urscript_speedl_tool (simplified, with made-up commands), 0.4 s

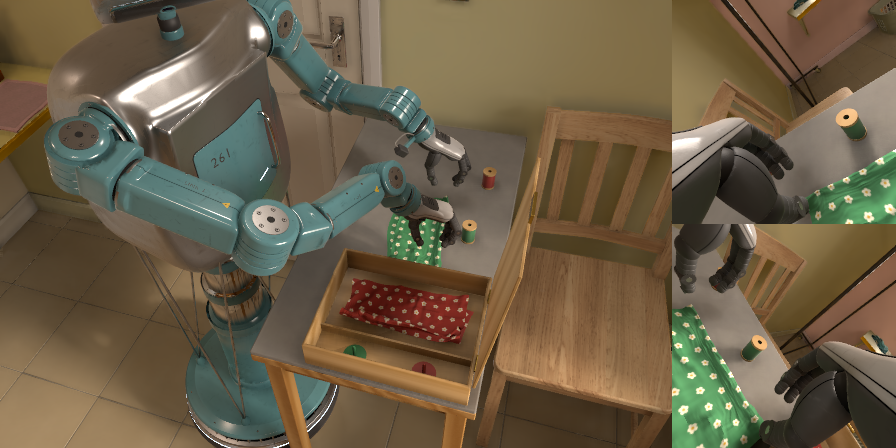R 134 906 836, 0 100 0, 100 0 10, 34, tips 15 23 124, 21 71 125, 4 71 125. L 186 906 1020, 0 100 0, -100 0 4, 34, tips 15 -23 124, 21 -71 125, 4 -71 126. Base. Camera 993, -5 71 70, 100 7 0

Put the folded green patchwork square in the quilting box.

right: speedl(in_tool([-0.010, 0.023, 0.114, 0.01, 0.00, -0.13]), a=5)
right: rq_move(165)
right: set_thumb([0.000, 0.000, 0.000])
right: set_index([0.000, 0.000, 0.000])
right: set_middle([0.000, 0.000, 0.000])
left: speedl(in_tool([0.001, -0.001, 0.113, 0.00, 0.00, -0.13]), a=5)
left: rq_move(166)
left: set_thumb([0.000, 0.000, 0.000])
left: set_index([0.000, 0.000, 0.000])
left: set_middle([0.000, 0.000, 0.000])
set_base([0.000, 0.000, 0.000])
